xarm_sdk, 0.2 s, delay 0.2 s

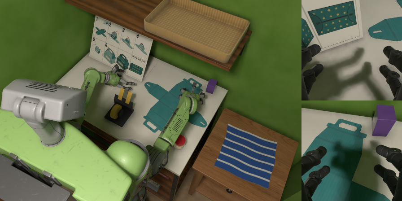R 712 -227 87, 75 10 -66, 12 -99 0, 78, tips 18 -47 147, 18 47 147, -18 47 147, -18 -47 147. L 667 174 58, 66 -38 -64, -50 -87 0, 100, tips 18 58 146, 18 -58 147, -18 -58 147, -18 58 147. Base. Camera -136 -387 1232, 51 25 -82, 44 -90 -1
right.set_servo_cartesian([711.5, -226.7, 86.8, -179.8, -48.9, 7.0])
right.set_gripper_position(527)
right.move_thumb(18.4, -47.5, 146.6)
right.move_index(18.4, 46.8, 146.5)
right.move_middle(-18.4, 46.8, 146.5)
right.move_ring(-18.4, -46.8, 146.5)
left.set_servo_cartesian([667.3, 173.7, 58.1, -179.9, -49.9, -29.8])
left.set_gripper_position(673)
left.move_thumb(18.4, 58.0, 146.4)
left.move_index(18.4, -57.9, 146.9)
left.move_middle(-18.4, -57.9, 146.9)
left.move_ring(-18.4, 57.9, 146.9)
base.move(0.0, 0.0, 0.0)

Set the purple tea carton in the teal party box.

right.set_servo_cartesian([788.6, -290.3, 87.8, -180.0, -49.1, -0.8])
right.set_gripper_position(532)
right.move_thumb(18.4, -48.1, 146.5)
right.move_index(18.4, 47.4, 146.5)
right.move_middle(-18.4, 47.4, 146.5)
right.move_ring(-18.4, -47.5, 146.5)
left.set_servo_cartesian([667.6, 173.6, 57.9, -180.0, -49.9, -29.8])
left.move_thumb(18.4, 57.6, 147.2)
left.move_index(18.4, -58.2, 146.8)
left.move_middle(-18.4, -58.2, 146.8)
left.move_ring(-18.4, 58.3, 146.8)
base.move(0.1, 0.0, 0.0)
